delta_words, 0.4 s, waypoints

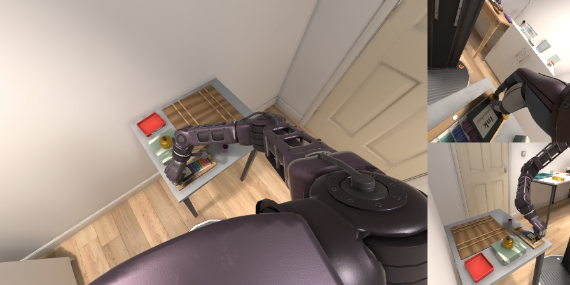R -129 681 218, 0 100 -1, -52 0 -86, 6, tips 12 26 104, 13 52 106, 6 37 60, -8 34 54, -18 33 49. Base. Head -22 61. Camera 1507, 0 87 49, 100 0 0

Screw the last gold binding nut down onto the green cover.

R down 1 cw 19 close 6t501508498i501492498m500500496r500500497l500500498 B500500500
